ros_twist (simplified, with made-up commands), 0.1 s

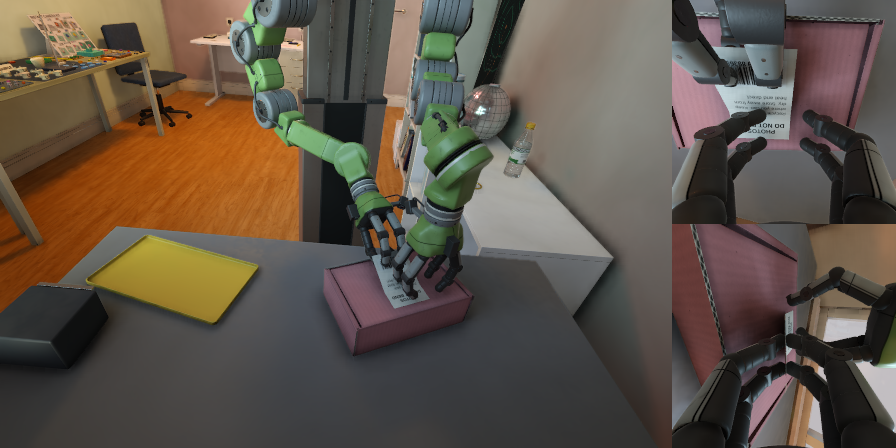R 517 -35 106, 87 13 -47, 46 8 88, 0, tips 18 -3 146, 18 8 146, -18 8 146, -18 -4 145. L 580 5 99, -1 0 -100, -16 99 1, 40, tips 19 28 147, 18 -28 147, -18 -28 146, -18 28 147. Base. Camera 987 -275 541, -80 21 -57, 21 98 6

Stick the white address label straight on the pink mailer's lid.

right_twist: {linear: {x: -0.005, y: -0.003, z: 0.004}, angular: {x: 0.00, y: 0.00, z: 0.00}}
right_gripper: {position: 0.000}
right_thumb: {thumb_x: 0.000, thumb_y: 0.000, thumb_z: 0.000}
right_index: {index_x: 0.000, index_y: 0.000, index_z: 0.000}
right_middle: {middle_x: 0.000, middle_y: 0.000, middle_z: 0.000}
right_ring: {ring_x: 0.000, ring_y: 0.000, ring_z: 0.000}
left_twist: {linear: {x: -0.004, y: 0.002, z: -0.013}, angular: {x: 0.00, y: 0.00, z: 0.00}}
left_gripper: {position: 0.040}
left_thumb: {thumb_x: 0.000, thumb_y: 0.000, thumb_z: 0.000}
left_index: {index_x: 0.000, index_y: 0.000, index_z: 0.000}
left_middle: {middle_x: 0.000, middle_y: 0.000, middle_z: 0.000}
left_ring: {ring_x: 0.000, ring_y: 0.000, ring_z: 0.000}
cmd_vel: {linear: {x: 0.000, y: 0.000}, angular: {z: 0.00}}
